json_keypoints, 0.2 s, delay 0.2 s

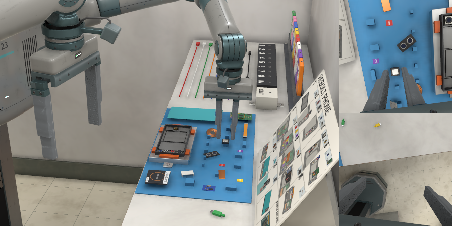R 523 -323 314, 0 0 -100, 0 -100 0, 128. L 600 276 38, -1 0 -100, -95 -30 1, 27. Base. Camera 1047 -1011 768, -39 81 -44, 90 43 -1
{"right": {"points": [523.7, -323.0, 433.8, 523.5, -249.2, 313.7, 523.4, -397.2, 313.9]}, "left": {"points": [601.3, 276.2, 157.8, 577.4, 268.6, 38.1, 622.5, 283.0, 37.6]}, "base": [0.0, 0.0, 0.000]}

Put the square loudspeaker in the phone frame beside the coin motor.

{"right": {"points": [523.7, -323.1, 433.7, 523.5, -249.1, 313.7, 523.3, -397.1, 313.7]}, "left": {"points": [600.9, 275.9, 153.0, 577.5, 268.8, 33.2, 622.8, 282.5, 32.8]}, "base": [-0.1, 0.0, 0.000]}
